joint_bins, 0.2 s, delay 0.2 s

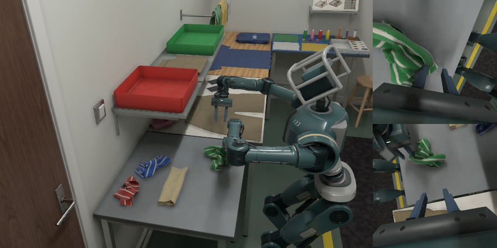R joints 82 50 -67 92 -76 91 -47, 496 -198 151, 0 42 -91, 100 0 0, 39. L joints 92 15 -98 101 -89 82 -4, 396 -3 33, 0 0 -100, -100 -1 0, 33. Torso joints 298. Base. Camera 267 1436 1095, 22 -83 -51, -97 -24 -3

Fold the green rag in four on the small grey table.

128 128 128 128 128 128 128 91 127 128 127 128 127 127 128 76 128 128 128 128
